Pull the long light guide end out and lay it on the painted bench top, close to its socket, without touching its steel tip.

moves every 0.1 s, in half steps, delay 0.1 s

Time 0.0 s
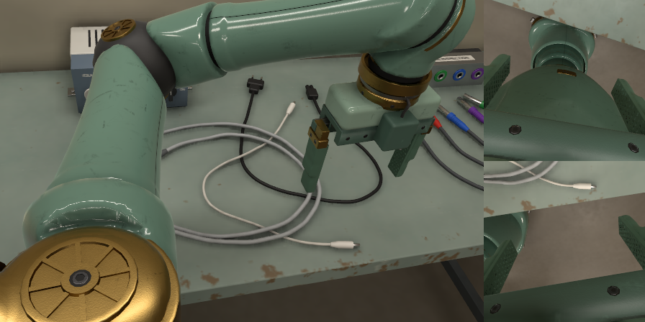C544 R545600349499600500595501530110e480573360 L404577307499600500595501531110e336513287

hold
R500498498e494486501
Re486462499
Re480440496 L500498498
Re475430493
R502498498e482422489
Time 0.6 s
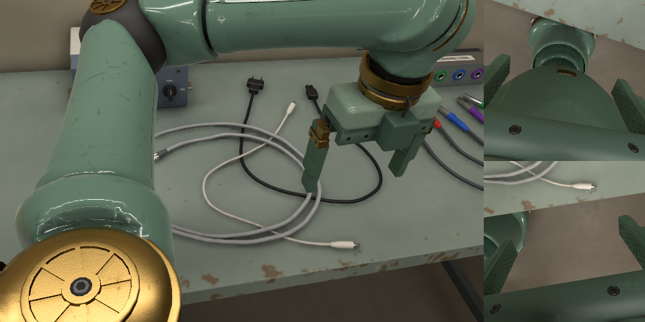C544 R545600349499600500595501531110e477565360 L405577307499600500595501531110e336513287

Re482420485
R502498500500500498500e488412477
Re493408470
R500496498e496408465
Re505412460
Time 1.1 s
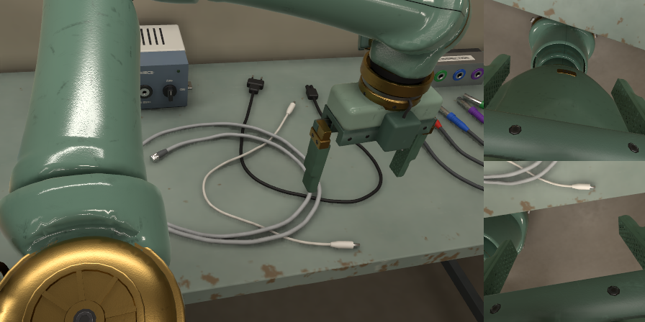C544 R545600349499600500595501531110e474542355 L405577307499600500595501531110e336513287

R502498498500502498500e513412453
R502498498e522414447
Re528420444
R500498498500500500460e535426441
R489500506500500500460e516454458
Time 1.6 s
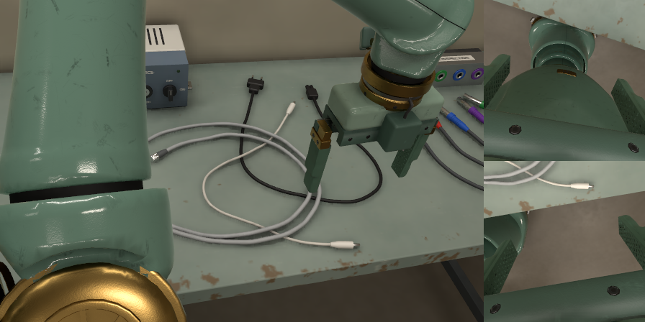C544 R545600349499600500595501530108e478518342 L405577307499600500595501531110e336513287

R468502519500500500460e480490486
R445502535498500498480e449512503
R429504546498502500500e432518506
R418506550498502500500e426524503
R413506553498502500500e430520493 L500500498
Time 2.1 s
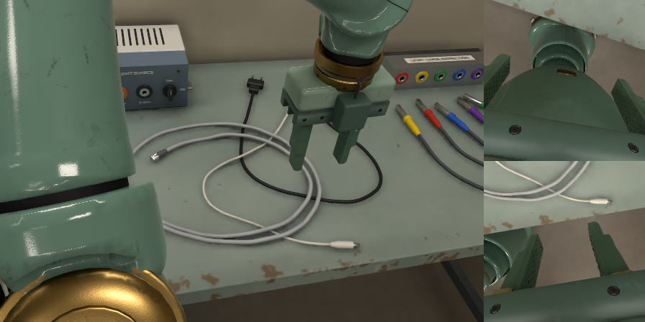C544 R532601357500600499596500529050e471515337 L404577307499600500595501531110e336513287

R411506555e435520490
R411506555498502502500e438524493
R411506555
R410506557
R410506557500502500500
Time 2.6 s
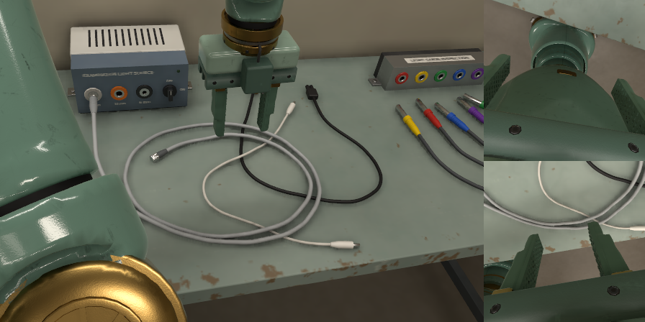C544 R508603372501600496596500528050e453522335 L405577307499600500595501531110e336513287

R411506555498502500500e458532494
R411506555e469522492
R413508555500502502500e485510495
R413506555500502502500e494502497
R413506555498502500500e499506504
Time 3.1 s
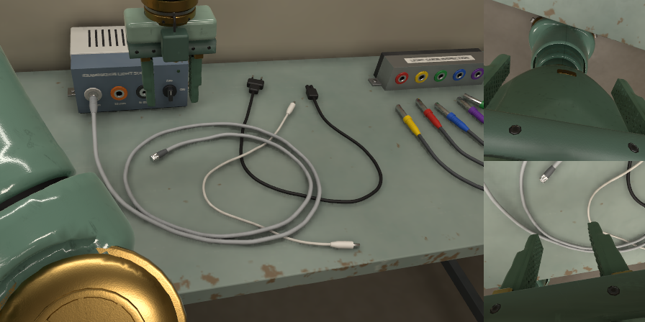C544 R484605387501600494597500526050e442529334 L404577307499600500595501531110e336513287

R410508557e496518509
R410510557e493530515
R415516556500502502500e498538524
R417524556498502502500e503548529
R428538552e506556534
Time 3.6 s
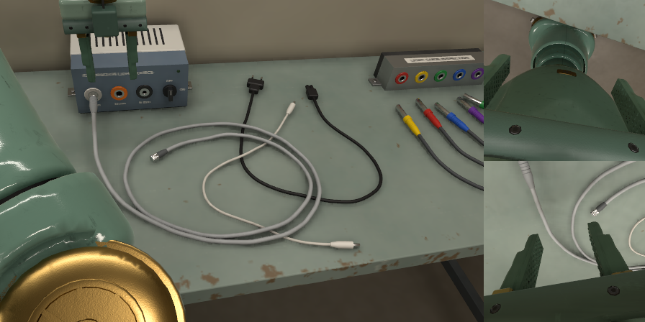C544 R460609402502600492597500524050e441536337 L404577307499600500595501531110e336513287

R439552546e508560532
R459552535e511548526
R480544521
R494528509
R501508504
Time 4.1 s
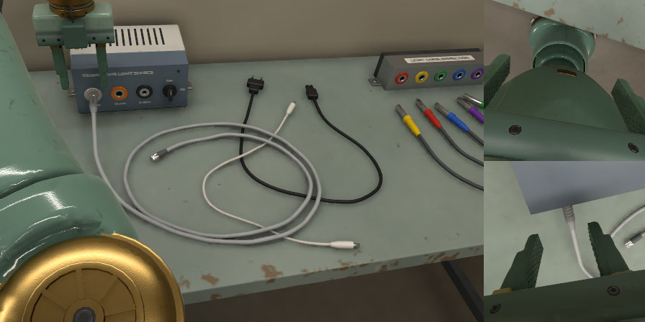C544 R448621411502600491597500524050e443550345 L404577307499600500595501531110e336513287

hold
R502498500
hold
R502510500
R506524499
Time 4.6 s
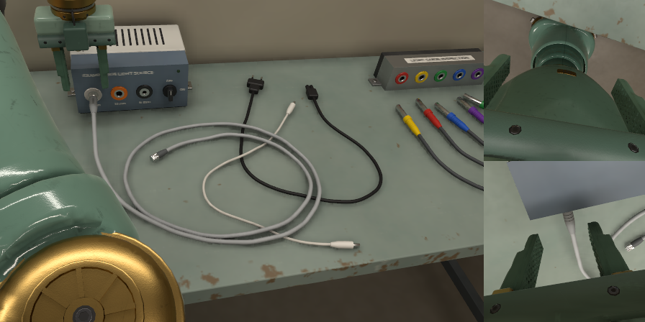C544 R448622412502600491597500524050e443550345 L404577307499600500595501531110e336513287

R510536500
R510544500
R506542499
R504532501
R500516500
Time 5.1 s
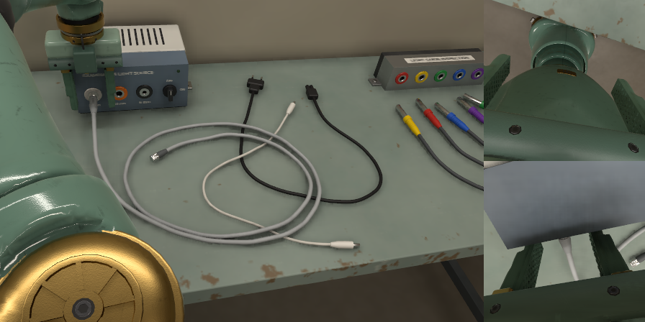C544 R450633411502600491597500524050e443555347 L404577307499600500595501531110e336513287

R500506498
R500500498
hold
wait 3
R500496498
hold
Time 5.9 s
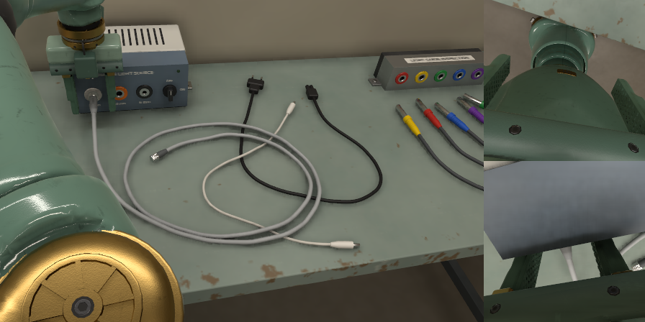C544 R450634412502600491597500524050e443557347 L404577307499600500595501531110e336513287

hold
hold
R500500500500500500460
R500500500500500500460
R500500498500500500468
hold
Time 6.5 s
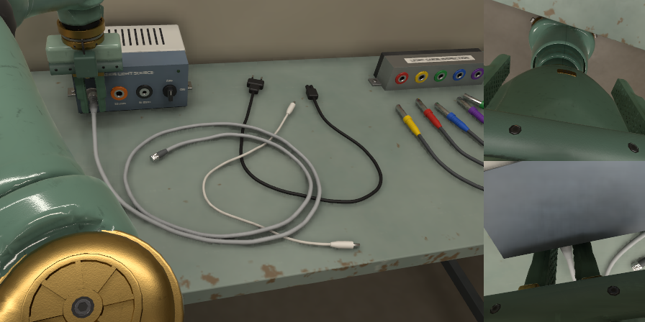C544 R450634412502600491597500524012e443557347 L404577307499600500595501531110e336513287

hold
hold
R501498496
R503498492
R505498485
R507498475
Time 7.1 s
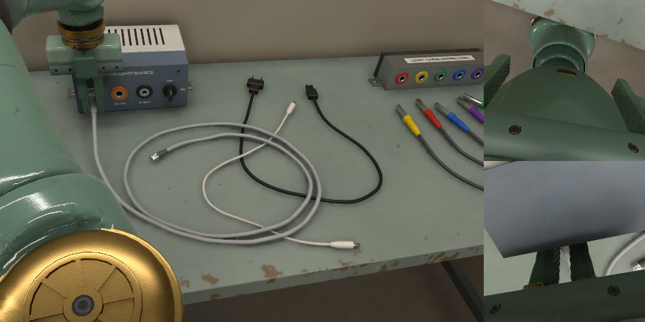C544 R450634411502600492597500524012e443556347 L404578308500600500595501531110e336513287

R510498467e485478483
R511498459e484470479
R512498455e487464479
R514500456e493460481
R511508463e498466487
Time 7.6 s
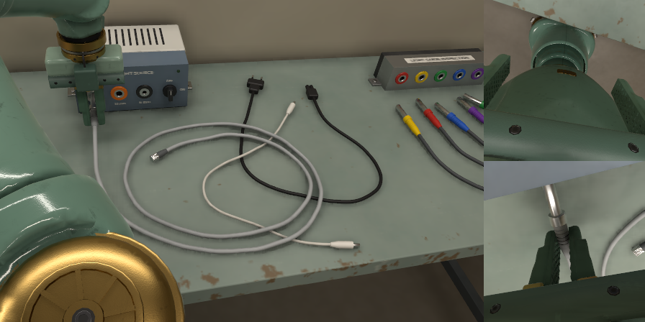C544 R452634402502600492597500524012e439550342 L404577307499600500595501531110e336513287

R507520473e499486494
R505528483e498504500
R501530492e501510504
R500526498
R500518500
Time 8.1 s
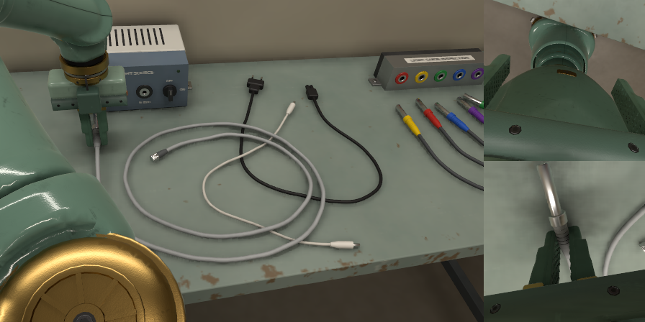C544 R453641397502600491597500524012e439547341 L404577307499600500595501531110e336513287

R500510498
R500504498
hold
hold
R500498500502500500533
hold
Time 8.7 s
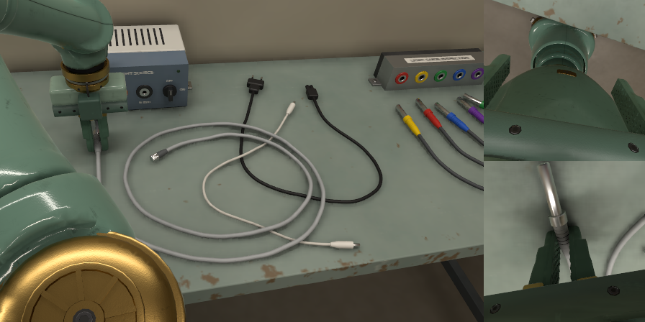C544 R453643397502600491597500524012e439549342 L404577307499600500595501531110e336513287

hold
R500500498
hold
R500490498
R500474498
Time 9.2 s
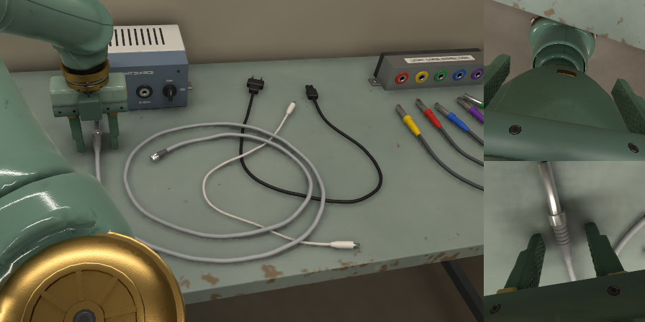C544 R453643397502600492597500524045e439549341 L404577307499600500595501531110e336513287

R502452498
R502432498e505456485
R511416496e509448483
R521406494498502500500e512446480
R534408490e516446480
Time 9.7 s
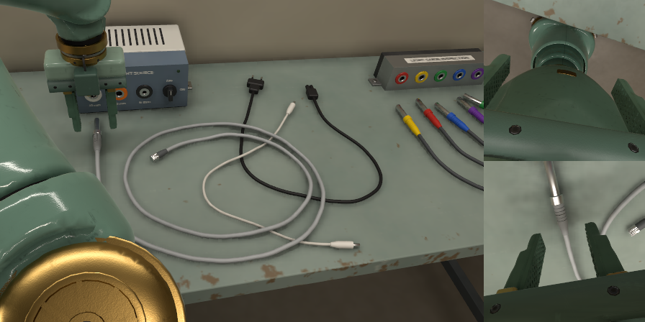C544 R454628397502600493597500524045e439539338 L404577307499600500595501531110e336513287

R543416489e521448484
R539436489e519460487
R530456491e514474490
R519474495e511484496
hold
